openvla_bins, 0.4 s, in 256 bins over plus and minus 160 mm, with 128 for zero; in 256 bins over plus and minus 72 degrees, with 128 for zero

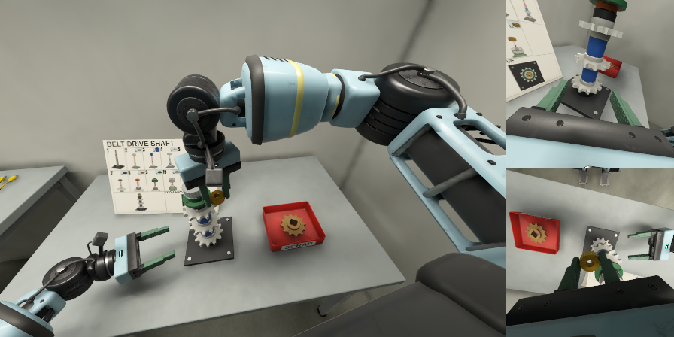R -82 64 384, 1 76 64, -84 35 -41, 35. L -254 218 501, 85 -20 49, 51 55 -66, 80. Base. Head -17 40. Camera 1333, 0 -77 -64

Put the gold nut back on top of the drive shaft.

82 96 142 128 101 106 58 128 128 128 128 128 128 185 128 128 128 128 128
